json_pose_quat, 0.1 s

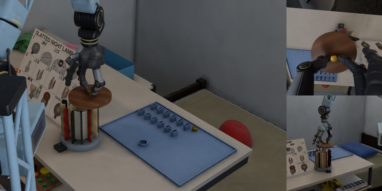R 609 -167 242, -2 0 -100, 68 73 -1, 17, tips 0 -22 175, 30 95 176, 0 18 177, -30 97 176. Base. Camera -799 -397 1053, 86 2 -51, 5 -100 5
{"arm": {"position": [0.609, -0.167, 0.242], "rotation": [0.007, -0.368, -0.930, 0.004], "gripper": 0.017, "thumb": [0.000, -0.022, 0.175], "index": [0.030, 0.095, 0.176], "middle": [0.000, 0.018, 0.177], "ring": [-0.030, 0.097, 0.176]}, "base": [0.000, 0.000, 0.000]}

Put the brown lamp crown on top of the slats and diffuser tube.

{"arm": {"position": [0.618, -0.133, 0.238], "rotation": [0.007, -0.350, -0.937, 0.004], "gripper": 0.002, "thumb": [0.000, -0.005, 0.168], "index": [0.030, 0.094, 0.176], "middle": [0.000, -0.008, 0.165], "ring": [-0.030, 0.098, 0.176]}}
